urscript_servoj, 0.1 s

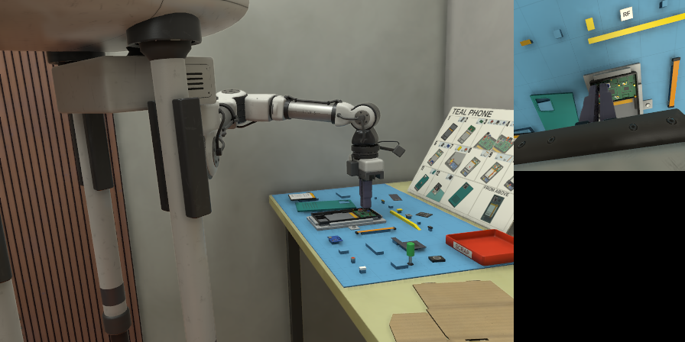R joints -39 101 93 111 -99 -83 -35, 684 -135 35, 0 0 -100, -60 -80 0, 4. Torso joints 600. Base. Camera -228 -652 346, 69 69 -20, 70 -72 -6
servoj([-0.6779, 1.7688, 1.6232, 1.9455, -1.7321, -1.4500, -0.6076])
rq_move(245)
set_torso([0.600])
set_base([0.000, 0.000, 0.0000])

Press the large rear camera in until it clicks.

servoj([-0.6770, 1.7686, 1.6240, 1.9410, -1.7323, -1.4501, -0.6125])
rq_move(255)
